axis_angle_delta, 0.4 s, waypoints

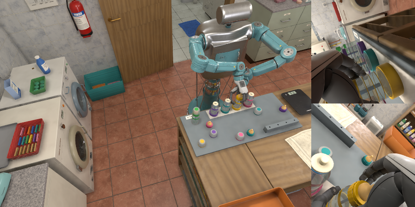R 469 -54 991, -1 0 -100, 100 -4 -1, 56, tips 15 12 124, 21 82 125, 4 83 125. L 468 -58 934, 87 -15 -47, 17 99 0, 44, tips 16 -16 124, 22 -76 125, 4 -75 125. Base. Camera 1231 -758 2063, -64 9 -76, 24 97 -9

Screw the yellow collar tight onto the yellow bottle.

right position: -0.1 -0.2 0.0; rotation: 0.00 0.01 1.00 44.1; gripper: 5.5; thumb: 0.0 0.0 0.0; index: 0.0 0.0 0.0; middle: 0.0 0.0 0.0
left position: 0.0 0.0 0.0; rotation: -0.28 0.59 0.76 0.2; gripper: 3.0; thumb: 0.2 -2.1 -0.4; index: -0.1 1.5 -0.3; middle: 0.0 0.8 -0.2
base: 0.0 0.0 0.0
